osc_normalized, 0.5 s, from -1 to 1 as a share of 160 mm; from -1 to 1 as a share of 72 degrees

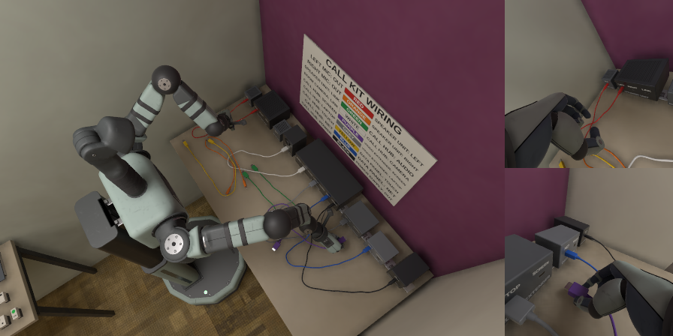R 561 -449 52, 51 -4 -86, -9 -100 -1, 8, tips 14 25 104, 13 52 105, 6 38 53, -8 37 47. L 481 188 204, 20 -7 -98, -34 -94 0, 10, tips 14 -23 91, 15 -55 92, 6 -37 62, -9 -34 55. Base. Camera 210 -557 1411, 17 39 -91, 82 -56 -9

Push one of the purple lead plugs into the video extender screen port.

[0.209, 0.001, -0.007, 0.002, -0.011, 0.011, 1.00, 0.000, 0.000, 0.000, 0.000, 0.000, 0.000, 0.000, 0.000, 0.000, 0.000, 0.000, 0.000, 0.000, 0.000, 0.000, 0.000, 0.000, 0.000, 0.74, 0.000, 0.000, 0.000, 0.000, 0.000, 0.000, 0.000, 0.000, 0.000, 0.000, 0.000, 0.000, 0.000, 0.000, 0.000]
